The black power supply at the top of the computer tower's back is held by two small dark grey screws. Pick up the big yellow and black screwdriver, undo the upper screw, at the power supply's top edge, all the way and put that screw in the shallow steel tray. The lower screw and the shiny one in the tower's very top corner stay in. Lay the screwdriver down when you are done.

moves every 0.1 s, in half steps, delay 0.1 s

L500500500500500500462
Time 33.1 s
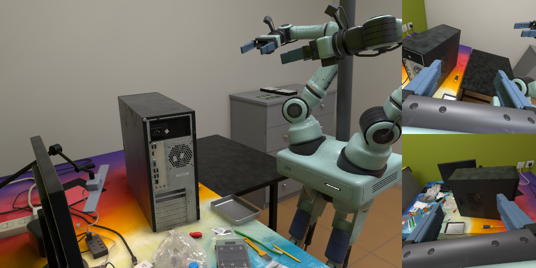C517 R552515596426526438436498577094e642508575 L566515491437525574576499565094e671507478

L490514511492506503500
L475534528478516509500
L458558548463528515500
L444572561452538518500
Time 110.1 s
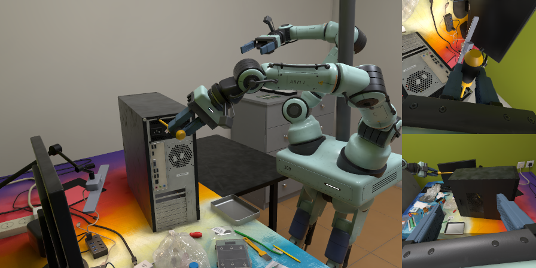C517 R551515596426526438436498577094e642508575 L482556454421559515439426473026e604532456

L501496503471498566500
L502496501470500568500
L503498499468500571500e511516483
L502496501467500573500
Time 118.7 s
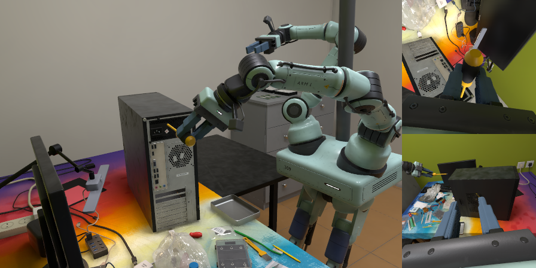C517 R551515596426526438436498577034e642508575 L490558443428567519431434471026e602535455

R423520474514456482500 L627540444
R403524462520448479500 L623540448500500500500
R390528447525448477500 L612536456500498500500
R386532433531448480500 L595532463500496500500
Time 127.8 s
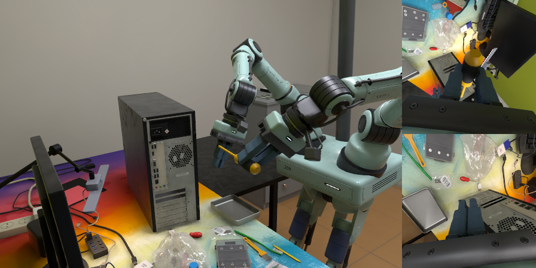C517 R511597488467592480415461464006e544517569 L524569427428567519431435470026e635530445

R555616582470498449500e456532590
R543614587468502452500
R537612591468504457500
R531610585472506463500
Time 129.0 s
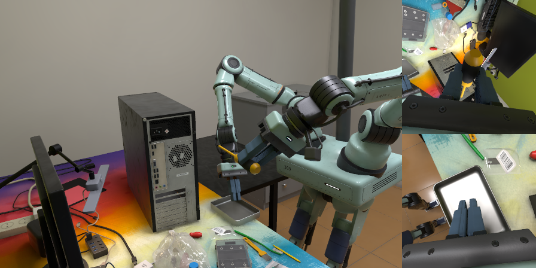C517 R527638512508587451405493471006e529532591 L524569428428567519431435470026e635530445

R500510500
R500522500
R500536500
R500540500
R499538502
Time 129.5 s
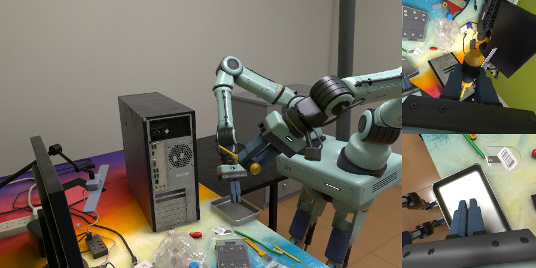C517 R527641512508587451405493471006e528534589 L524569427428567519431435470026e635530445

R499532502
R499522502
hold
hold
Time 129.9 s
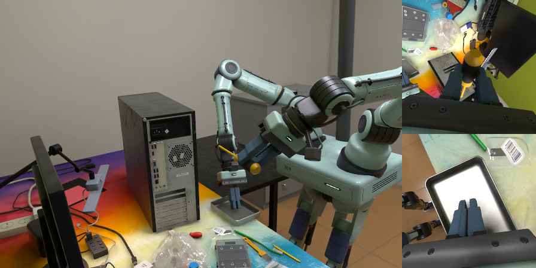C517 R526647512508587451405493471006e526536586 L524569427428567519431435470026e635530445

hold
hold
R500500500500500500524
hold
hold
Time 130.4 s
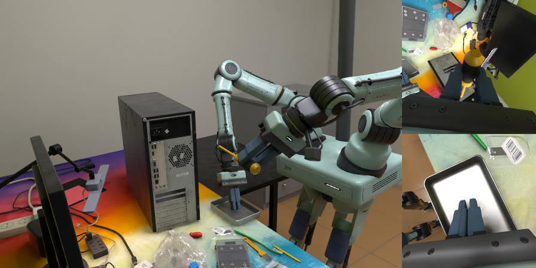C517 R526647512508587451405493471017e526536585 L524569427428567519431435470026e635530445

hold
hold
hold
R500464500
R497428501498502499500e518472552
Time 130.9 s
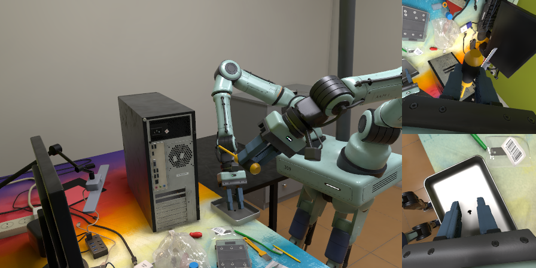C517 R526647512508587451405493471030e526536585 L524569427428567519431435470026e635530445

R487398507486510502500e531460585
R478394518474518503500
R467402535461530502500
R460410547454536501500 L499502506
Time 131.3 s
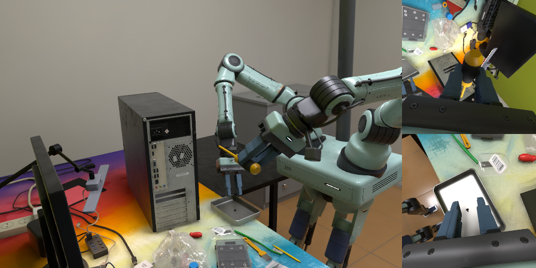C517 R524632513504582444403489478030e531531596 L524569427428567519431435470026e635530445

R457416563456540498500 L492514529504502493500
R454416573464540495500 L484528557506504488500
R447414587476536494500 L476542591508506479500
R440416600488532494500 L473554619510506476500
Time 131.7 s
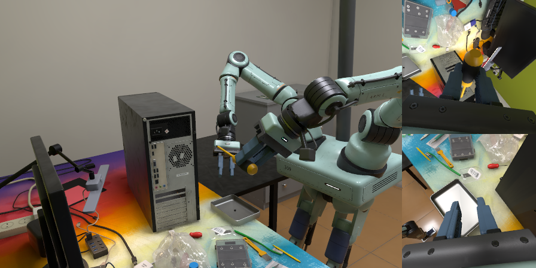C517 R518618523490568427401488502030e539530619 L522571433431570521428438469026e634529446

R436418613498528495500e593526626 L474560639512506472500
R436422622505524494500e593522603 L476562649513506471500
R441426629513518493500e589516581 L480562649513506471500
R450430634518514491500e582508560 L482562650512506472500
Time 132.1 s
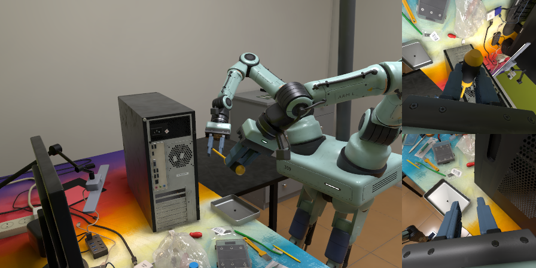C517 R508604542481568429402491518030e554534639 L518581455444578528418452469026e626527449

R460432637522510489500e574502544 L486562650511504474500
R469434641522508489500e567496532 L487558653509504473500
R474440644523510489500e561490522 L487558653508504475500
R478446646525512490500 L486558652508502475500
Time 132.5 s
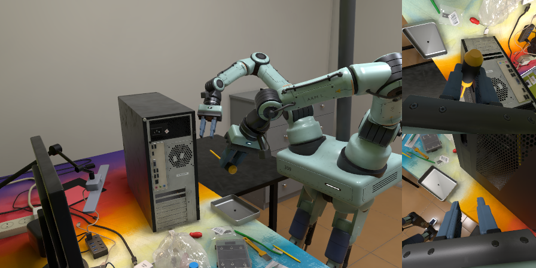C517 R502593564481576438403494522030e568534648 L516591480457584534411467468026e616526454

R481454639528514494500 L485558649509502478500
R483462626526514497500e543488508 L485558649509500478500
R488474595521512499500e529500510 L482558650508500479500
R492486556e514510512 L478558650505498480500
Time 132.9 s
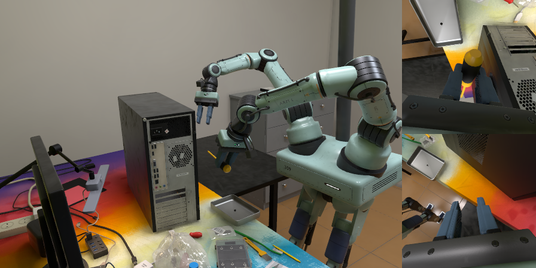C517 R500586586480585452404494529030e577530649 L514601505469587538407481468026e603528461

Re504506505 L472560647505496482500
L470560644503494481500
L464560641504492484500
L458562640502490487500
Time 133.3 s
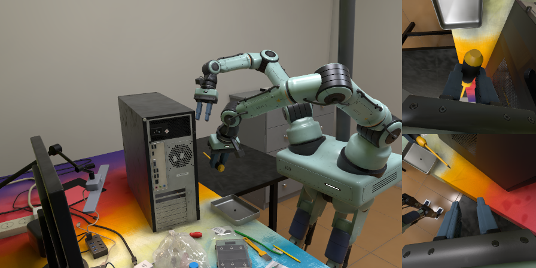C517 R499585591479587455405493531030e579532650 L510611529478589540406493466026e588533472

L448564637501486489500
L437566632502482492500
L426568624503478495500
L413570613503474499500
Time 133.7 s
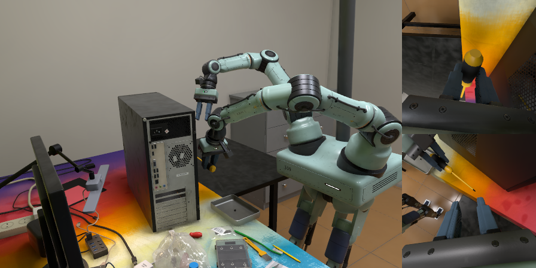C517 R499585591479587455405493531030e579532650 L502622552481590539409499458026e574541490

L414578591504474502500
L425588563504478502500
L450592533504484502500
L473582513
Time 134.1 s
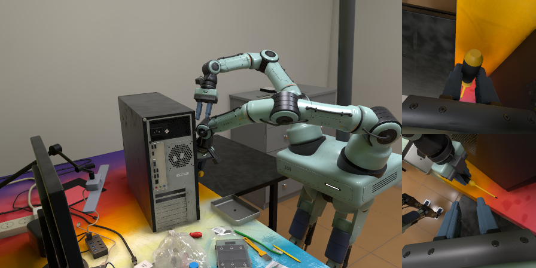C517 R499585591479587455405493531030e579532650 L489635567477590538415501447026e566557509

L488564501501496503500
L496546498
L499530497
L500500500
